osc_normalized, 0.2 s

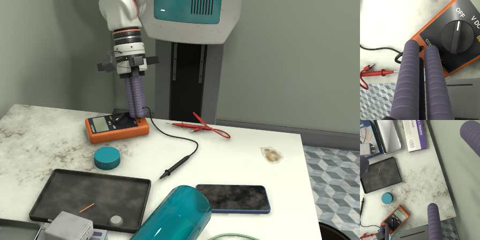R 664 -338 408, 57 -9 -81, 35 -87 34, 116. L 494 -67 50, 43 23 -87, -1 -97 -26, 10. Camera 1273 95 579, -82 -7 -57, -12 99 5

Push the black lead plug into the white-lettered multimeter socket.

[-0.002, -0.002, 0.001, 0.000, 0.000, 0.000, -1.00, 0.002, 0.008, -0.005, 0.000, 0.000, 0.000, 1.00]
